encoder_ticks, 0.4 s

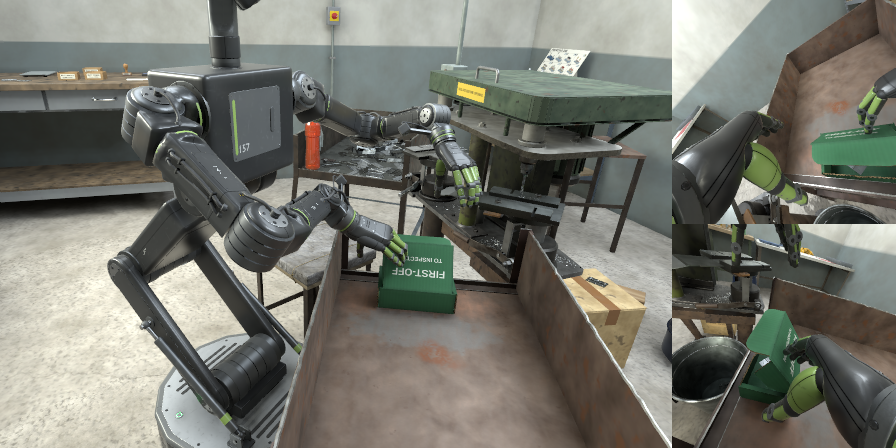R joints 64 12 -104 112 10 -66 110, 354 143 739, 0 42 -91, 95 28 13, 89, tips 15 -5 125, 21 100 125, 4 98 125, -13 99 122, -28 99 105. L joints 22 62 -13 112 78 -63 -12, 469 290 866, 13 -11 -99, -77 62 -17, 96, tips 15 12 123, 21 -105 124, 4 -106 125, -12 -107 122, -28 -102 103. Torso joints 329. Base. Camera 740 -744 1253, -46 79 -41, 86 51 2
2772,2183,862,3325,2158,1299,3296,89,15,-5,125,21,100,125,4,98,125,-13,99,122,-28,99,105,2295,2752,1900,3327,2939,1328,1909,96,15,12,123,21,-105,124,4,-106,125,-12,-107,122,-28,-102,103,329,0,0,2048

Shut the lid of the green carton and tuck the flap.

2773,2183,862,3324,2161,1301,3294,87,15,-5,125,21,95,125,4,98,125,-12,99,122,-28,99,106,2295,2752,1900,3327,2939,1328,1909,96,15,13,123,22,-106,124,4,-106,125,-12,-107,121,-28,-104,102,329,0,0,2048
